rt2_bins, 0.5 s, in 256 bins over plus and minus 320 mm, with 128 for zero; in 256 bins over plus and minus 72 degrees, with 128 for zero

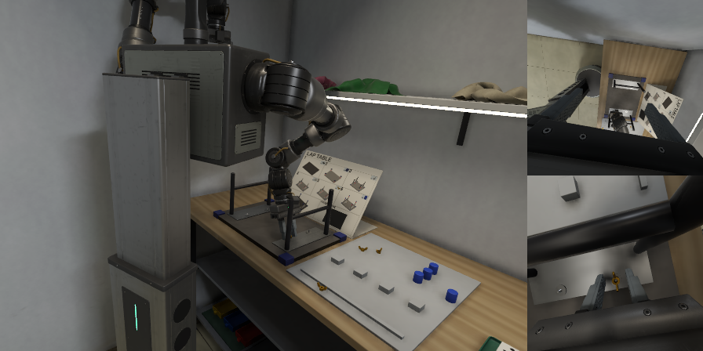R 353 -179 42, -12 -32 -94, -94 35 0, 36. L 450 260 644, 0 0 -100, 90 -44 0, 110. Base. Camera -601 -594 573, 83 47 -29, 51 -86 6

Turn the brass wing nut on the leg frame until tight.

0 133 134 129 145 122 128 171 128 128 128 128 128 128 0 128 128 128
